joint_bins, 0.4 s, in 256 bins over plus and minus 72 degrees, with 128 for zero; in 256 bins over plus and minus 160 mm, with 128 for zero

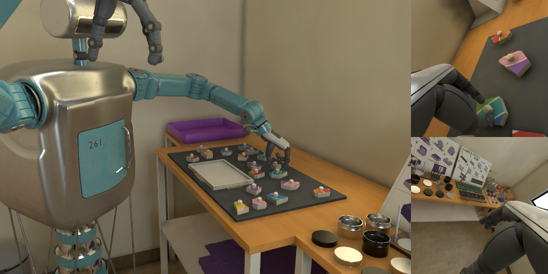R joints 123 53 -55 93 83 -115 36, 467 -322 474, 0 0 -100, 100 0 0, 96, tips 15 -12 123, 21 106 124, 4 106 125. L joints 79 76 -86 95 60 -44 40, 540 458 46, 0 0 -100, -99 -12 0, 13, tips 15 -27 125, 15 -67 125, 6 -44 74. Torso joints 270. Base. Camera 810 -779 496, -40 88 -26, 91 41 0

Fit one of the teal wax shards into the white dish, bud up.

128 128 128 128 128 128 128 255 128 128 128 128 128 128 128 128 128 126 127 127 126 127 130 129 35 128 128 128 128 128 128 128 128 128 128 128 128 128
